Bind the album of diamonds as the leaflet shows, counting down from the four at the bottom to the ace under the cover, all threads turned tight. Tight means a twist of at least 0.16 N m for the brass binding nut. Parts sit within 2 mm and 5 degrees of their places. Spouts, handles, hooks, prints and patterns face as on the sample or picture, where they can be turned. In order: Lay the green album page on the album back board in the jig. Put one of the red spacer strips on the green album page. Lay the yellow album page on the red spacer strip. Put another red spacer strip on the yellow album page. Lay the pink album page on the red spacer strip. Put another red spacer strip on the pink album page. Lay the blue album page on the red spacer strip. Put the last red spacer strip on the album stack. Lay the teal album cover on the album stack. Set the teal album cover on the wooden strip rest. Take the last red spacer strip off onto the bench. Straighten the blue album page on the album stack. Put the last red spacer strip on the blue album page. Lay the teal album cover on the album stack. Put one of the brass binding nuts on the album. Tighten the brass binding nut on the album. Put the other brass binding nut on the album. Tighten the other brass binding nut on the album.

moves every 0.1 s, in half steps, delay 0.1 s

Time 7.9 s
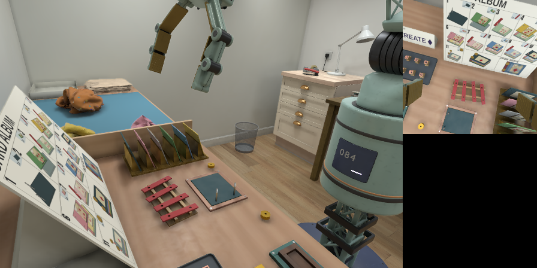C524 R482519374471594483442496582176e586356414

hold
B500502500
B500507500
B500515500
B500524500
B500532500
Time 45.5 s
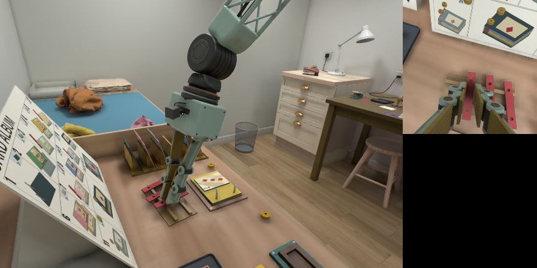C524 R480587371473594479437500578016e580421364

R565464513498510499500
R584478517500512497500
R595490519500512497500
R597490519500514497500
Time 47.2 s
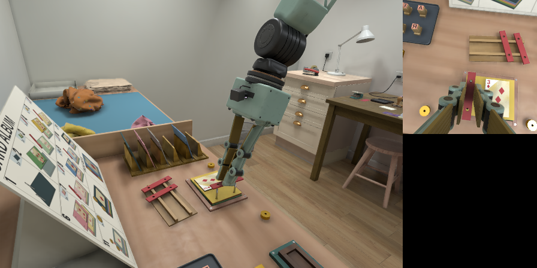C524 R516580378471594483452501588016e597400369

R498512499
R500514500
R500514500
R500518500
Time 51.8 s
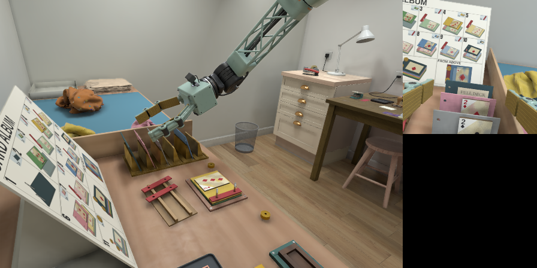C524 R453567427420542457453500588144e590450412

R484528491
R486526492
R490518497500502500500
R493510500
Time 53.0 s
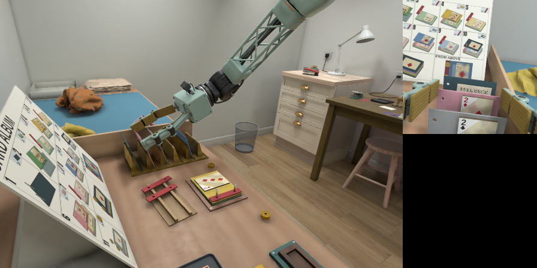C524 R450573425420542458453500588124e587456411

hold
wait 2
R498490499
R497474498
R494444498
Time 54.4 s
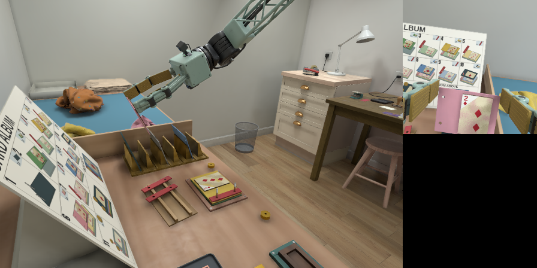C524 R448542423421544458453500588123e592434405

R527492473511500481500
R535512469512500477500
R527514480509500481500
R511508491
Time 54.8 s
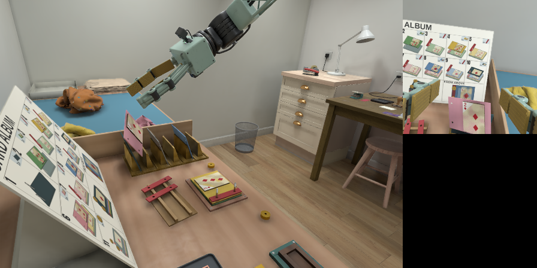C524 R453539417426555462454499589123e595423398

R500502500
R500500500500500500500
hold
hold
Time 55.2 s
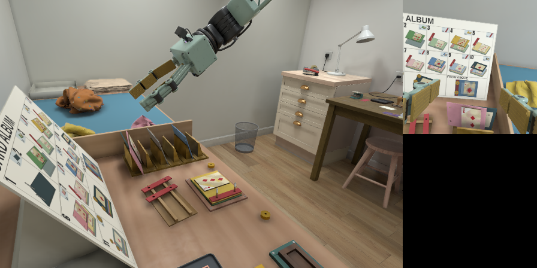C524 R454540417428559463454500589123e595421396

hold
hold
hold
hold
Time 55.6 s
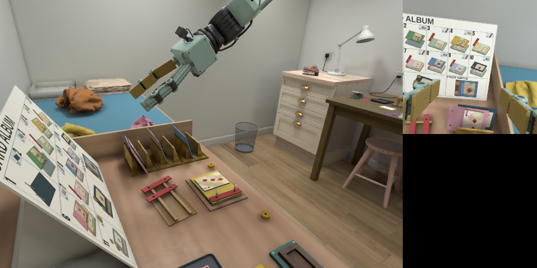C524 R454540416428558463454500589123e595421396

R500502500500500500460
R500512503500500500460
R500528507500500500460
R499554514498500503460
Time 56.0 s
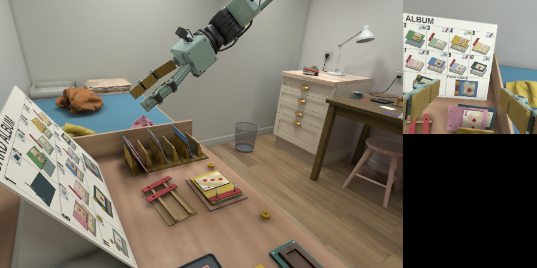C524 R454541417428559463454500589120e595421397

R497576520497500508466
R498596523492500514500
R496598522490500520500
R495588521490502520500
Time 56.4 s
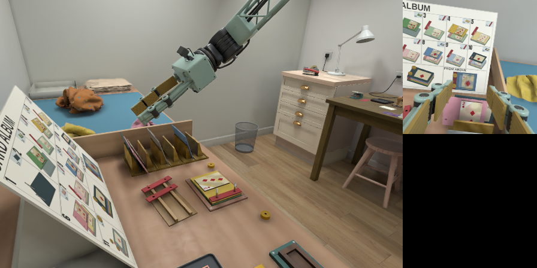C524 R454555420426555461454500589073e591432402

R492570514493502517500
R489546505
R488528499
R492508497499502502500
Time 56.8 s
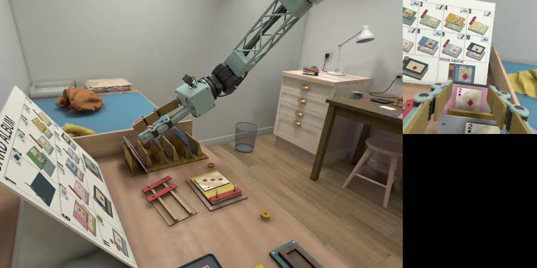C524 R452570423420544459454500589073e587450409

R497502498
hold
hold
R498504499500500500495
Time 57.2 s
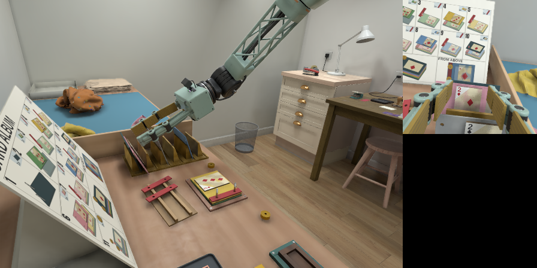C524 R451571422420544459454500589073e587451409

R494508498500498500500
R489516495
R485520494500498500500
R484522491
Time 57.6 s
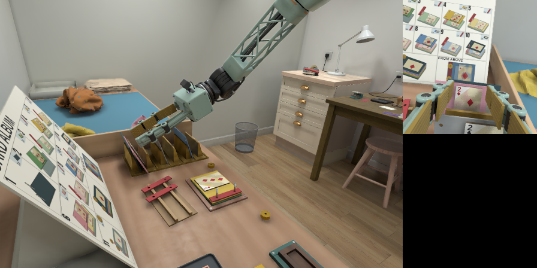C524 R450573422420544458453500589068e586453409

R484518491
R488510493
R492506497500500500500
hold
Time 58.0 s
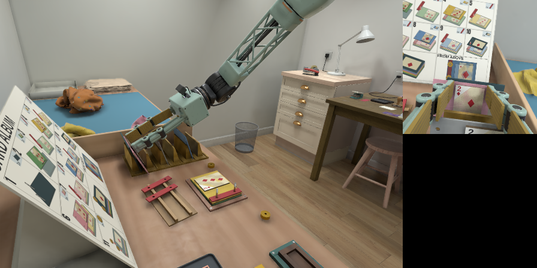C524 R447576420421544457453500588068e584457408

hold
hold
R500500500500500500487
hold
hold
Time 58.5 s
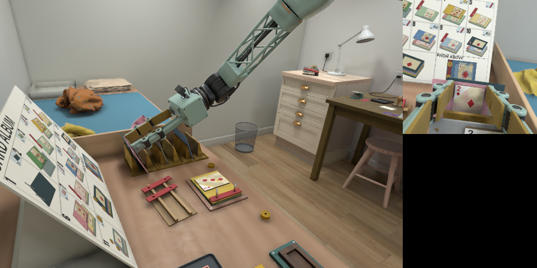C524 R447576420421544457453500588068e584458408

hold
hold
hold
hold
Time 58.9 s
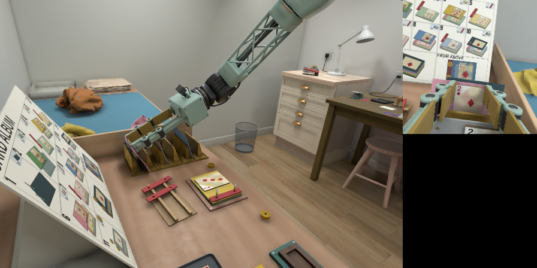C524 R447576420421543457453500588058e584457409

hold
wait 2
R495502496500500500510
hold
hold
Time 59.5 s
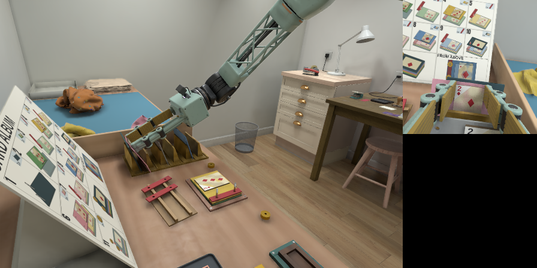C524 R447576420421543457453500588061e584457409

R500500500
hold
R500500500501500498490
R500500500
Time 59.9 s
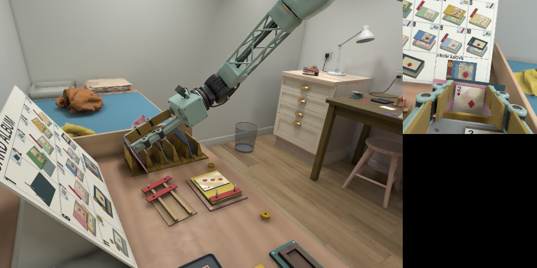C524 R447577420421543457452500588069e584458408

hold
hold
hold
hold
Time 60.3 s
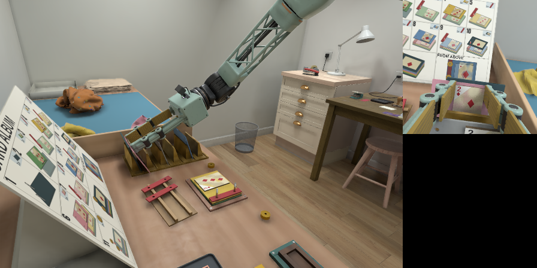C524 R447576420421544457452500588060e584457408

R498490499
R496476499
R491448496
R489426495
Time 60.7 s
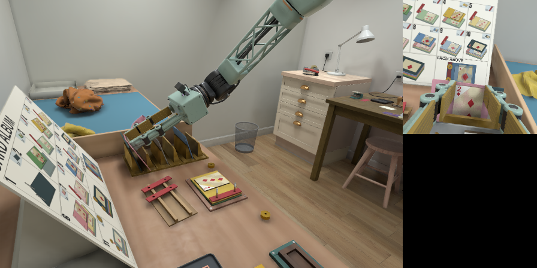C524 R446572420421544457453500588059e584454407

R490410493500500500500
R492410494
R490418493501500498500
R494424491502500497500
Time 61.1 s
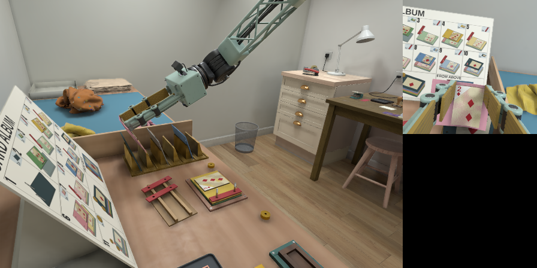C524 R444556419421544458453500588059e587445405

R507440488503500492500
R517458483507500488500
R531480478509498481500
R542500473512498477500
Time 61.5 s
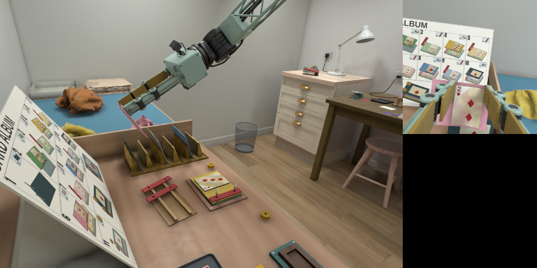C524 R446545416423550460453500588059e590433400

R552518473516498472500
R562532469516498467500
R565540468519500464500
R566542467520500463500
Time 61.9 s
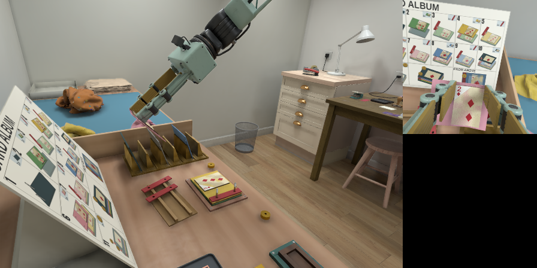C524 R457549410434567465453500588059e593421393

R566542467520498463500
R568542468520498463500
R568542468520498463500
R568540465520498463500
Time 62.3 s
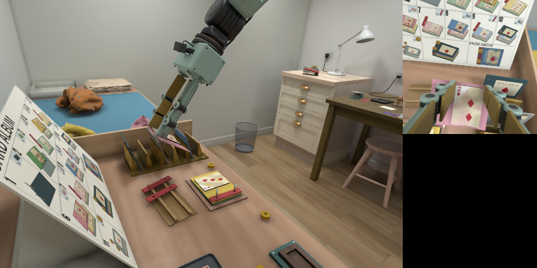C524 R471557404452584475453499588059e593413384

R568542465519498460500
R568544465519500460500
R568542468520500463500
R568540468520500463500
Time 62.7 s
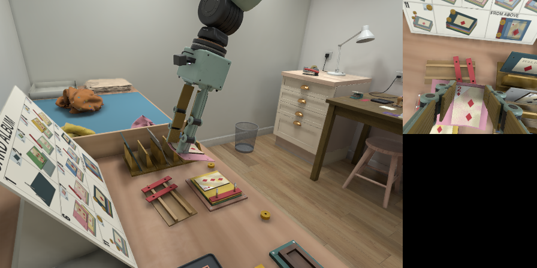C524 R484565397473595486452500588059e591410374

R564542470520500463500
R558542471518500466500
R545536479514498473500
R531530488509498481500
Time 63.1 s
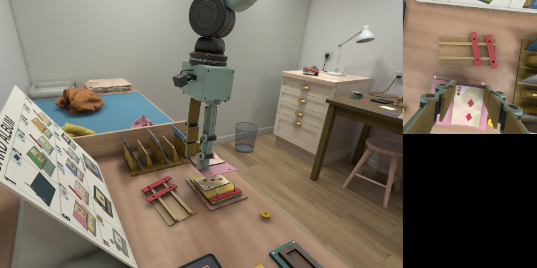C524 R497573391494600498452499588059e587411365

R515526493504500488497
R507518498502500494496
R501508498501500498509
hold
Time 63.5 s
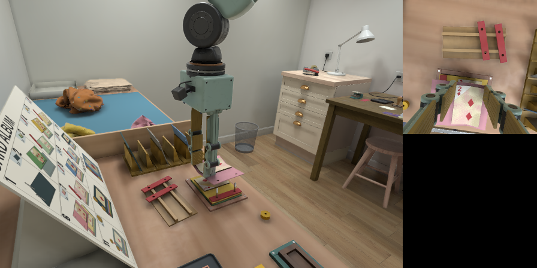C524 R500577390501600501452500588055e583414362

hold
hold
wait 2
R500504500
R500508500
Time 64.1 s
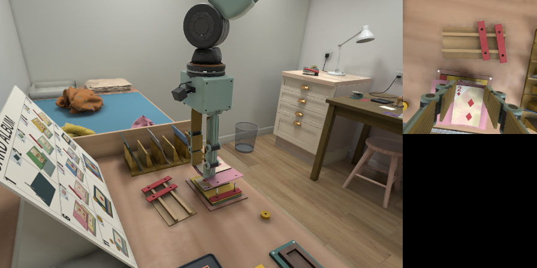C524 R500577390501600501452500588058e583414362

R500514500
R500518500
R500518500
R500516500
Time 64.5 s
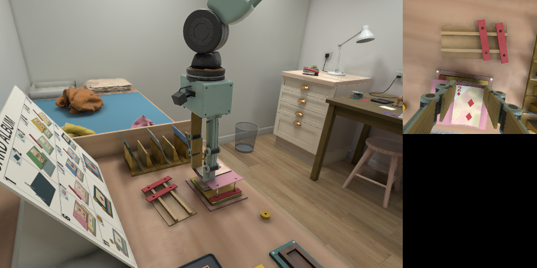C524 R500580389501600501452500588058e582416362

R500512500
R500512500
R500516500
R500518500
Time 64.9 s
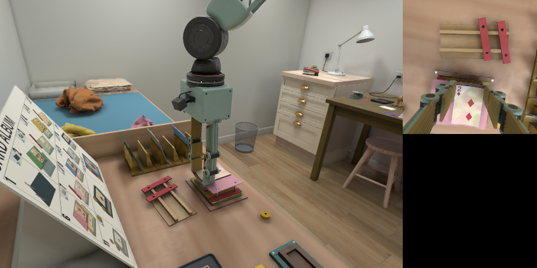C524 R500583389501600501452500588058e581418363

R500520500
R502518501
R502514501
R500510500
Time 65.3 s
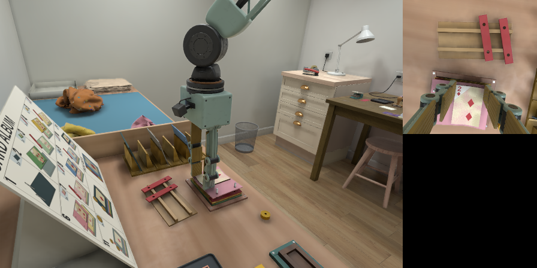C524 R500587390501600501452500588059e580420363

hold
hold
hold
R500504500500500500508
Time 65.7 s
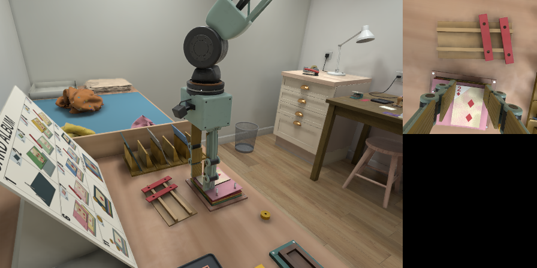C524 R500587390501600501452500588059e580420363

hold
hold
hold
hold
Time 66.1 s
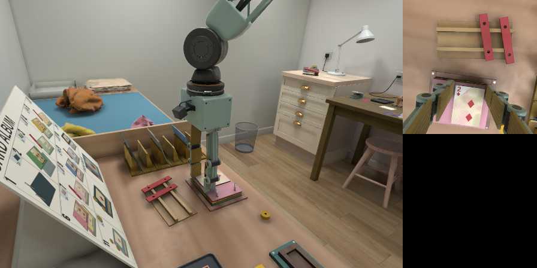C524 R500588390501600501452500588067e579421363

hold
R498476499
R492454497499498502460
R474450491494492508460
R455470484488486513460
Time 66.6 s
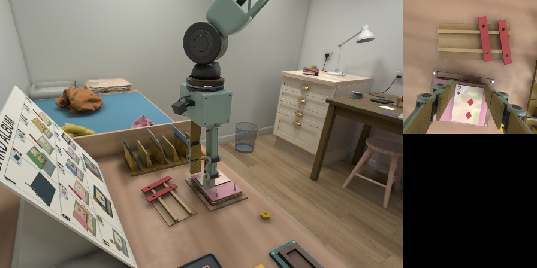C524 R499583389500600501452499588067e581418363

R436490478484480518500
R426498476481478523468
R423504473481476526500
R423506473481476526500
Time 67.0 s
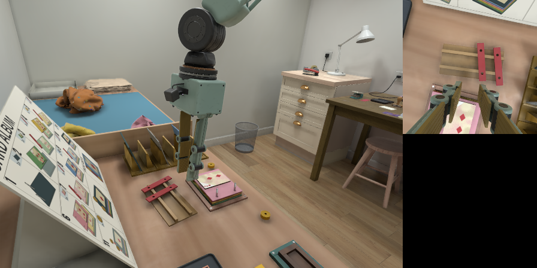C524 R488579385490599491441501581029e581419364

R433510476482478524500
R446514483485482521500
R469518492489490515500
R486520495
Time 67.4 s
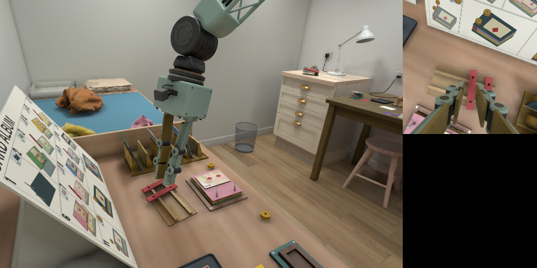C524 R474581381479595478429500570025e578426368

R498514499
R500506500
hold
hold
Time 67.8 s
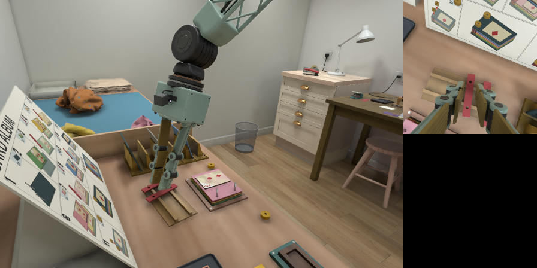C524 R473584380476594476428500569025e577428370

R501508498
R500516500
R498526499
R498528499
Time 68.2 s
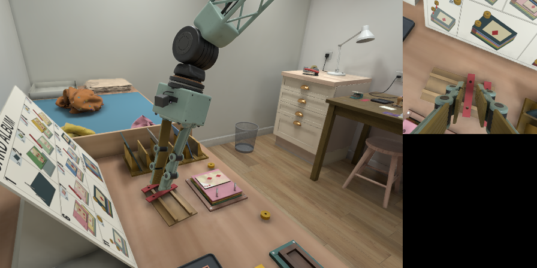C524 R473586380476594476428500569025e576430370

R500522500
R499514502
hold
hold
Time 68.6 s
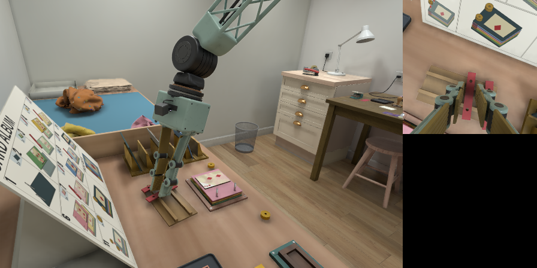C524 R472590380476594476428500569025e575432371

R500500500500500500488
hold
hold
hold
hold
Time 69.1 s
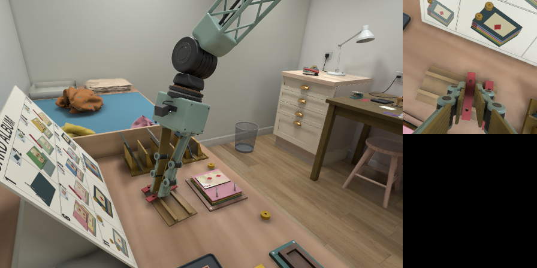C524 R472590380476594476428500569017e575432371

hold
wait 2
R503478500
R507456500500502500500
R528442498500506500500
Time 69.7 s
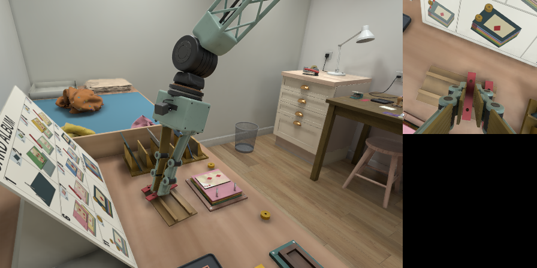C524 R473586380476594476428499570016e577429370

R551452498498510499500
R580468496498514499500
R600480496500518497500
R609490493500522497500
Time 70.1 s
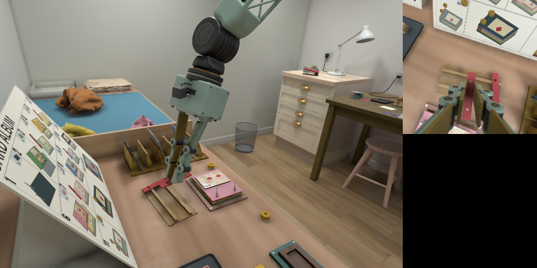C524 R485579380472594478435499576016e584418369

R609492493499522494500
R606492493499520494500
R598494495499518494500
R575502495499512494500
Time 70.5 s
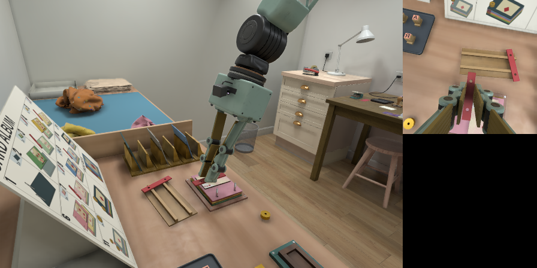C524 R507577379469593483448498585016e594403368

R548510495499508494500
R521516495
R507512498
R500508500
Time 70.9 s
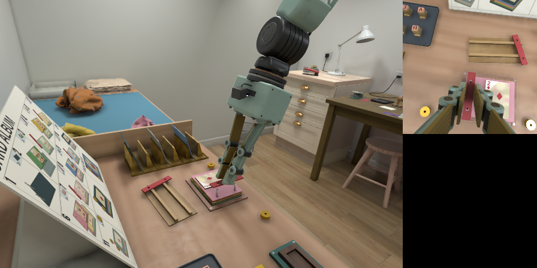C524 R516579378470594484452500588016e598398368

hold
hold
R497504500
R497508500
R500512500
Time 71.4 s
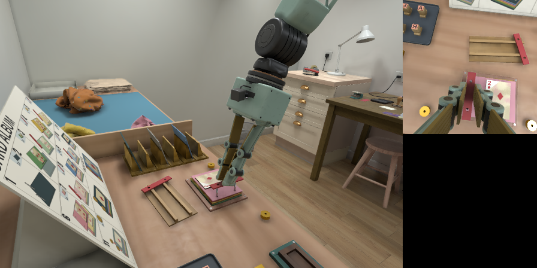C524 R515579378470594484452500588016e597399368

R500514500
R500516500
R500518500
R500520500
